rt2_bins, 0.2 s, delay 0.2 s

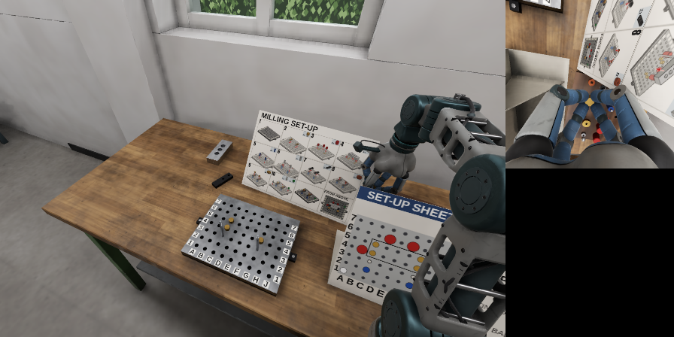R 600 55 1038, 4 7 -100, 83 -56 0, 12, tips 0 -16 157, 15 0 157, 0 16 156, -16 0 157. Base. Head 24 43. Camera 16 197 1553, 67 30 -68, 41 -91 0

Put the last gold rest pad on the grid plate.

0 112 162 124 128 136 132 255 128 128 128 128 128 128 128 128 128 128 128 128 128 128 128 128 128
